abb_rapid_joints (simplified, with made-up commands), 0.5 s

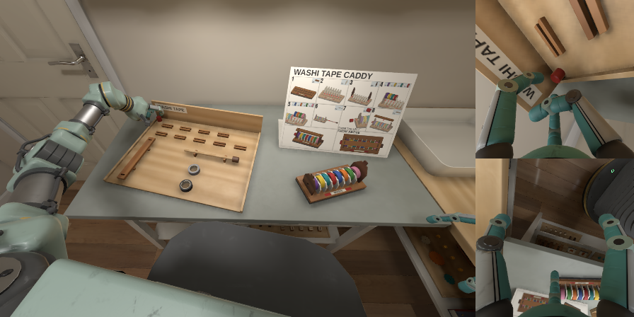R joints 84 94 -85 124 -125 108 86, 303 -469 102, 0 0 -100, 0 100 0, 142, tips 0 -82 147, 71 41 147, -71 41 147. L joints 57 50 -41 53 -126 66 142, 688 519 49, 63 -10 -77, -76 13 -64, 41, tips 0 -29 102, 25 -14 147, -25 -14 147. Torso joints 317. Base. Head 12 50. Camera 100 15 548, 63 13 -76, 20 -98 0
T_ROB_R: MoveAbsJ [84.4,94.0,-85.2,124.1,-124.8,108.2,85.5], v10, fine, tool0;
T_ROB_R: g_MoveTo 142.1;
T_ROB_R: Set_thumb [0.0,-81.8,146.7];
T_ROB_R: Set_index [70.7,40.8,146.7];
T_ROB_R: Set_middle [-70.7,40.8,146.7];
T_ROB_L: MoveAbsJ [57.1,49.8,-40.5,52.9,-125.6,66.3,141.6], v10, fine, tool0;
T_ROB_L: g_MoveTo 41.1;
T_ROB_L: Set_thumb [0.0,-28.5,101.7];
T_ROB_L: Set_index [24.6,-14.3,146.8];
T_ROB_L: Set_middle [-24.7,-14.5,146.6];
Set_torso [317.4];
Set_base [0.0,0.0,0.0];
Set_head [11.6,49.5];

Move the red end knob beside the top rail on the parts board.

T_ROB_L: MoveAbsJ [55.5,47.9,-39.7,49.6,-124.4,63.4,139.7], v50, fine, tool0;
T_ROB_L: Set_thumb [0.0,-27.9,101.9];
T_ROB_L: Set_index [24.4,-14.1,146.9];
T_ROB_L: Set_middle [-25.1,-14.6,146.6];
Set_base [-0.1,0.2,0.0];
